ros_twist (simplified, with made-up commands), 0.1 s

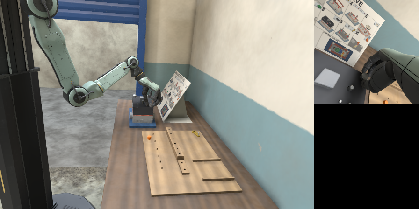R 456 385 938, 0 -1 -100, 98 21 -1, 19, tips 15 36 148, 31 75 150, 7 73 149, -13 52 67. Base. Camera 748 -782 1343, -20 92 -32, 97 23 7

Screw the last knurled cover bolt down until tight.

twist: {linear: {x: -0.006, y: -0.004, z: 0.002}, angular: {x: 0.06, y: -0.02, z: 1.30}}
gripper: {position: 0.032}
thumb: {thumb_x: 0.011, thumb_y: -0.001, thumb_z: -0.001}
index: {index_x: -0.010, index_y: 0.010, index_z: 0.000}
middle: {middle_x: 0.010, middle_y: 0.019, middle_z: 0.000}
ring: {ring_x: 0.000, ring_y: 0.000, ring_z: 0.020}
cmd_vel: {linear: {x: 0.000, y: 0.000}, angular: {z: 0.00}}
